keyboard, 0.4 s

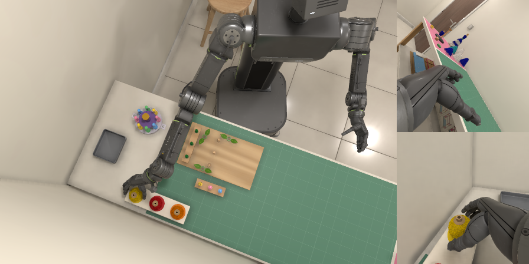R -288 1335 22, -19 73 -66, -96 -1 27, 69, tips 13 -1 104, 18 80 106, 3 80 105, -10 80 103, -23 81 90. L 628 1307 241, -66 -10 -74, -74 -8 67, 81, tips 13 10 103, 18 -89 104, 3 -89 105, -11 -90 102, -24 -88 86. Base. Camera 1384, -2 98 21, 100 2 0

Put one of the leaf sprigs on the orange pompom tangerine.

R> d4 r22 w11
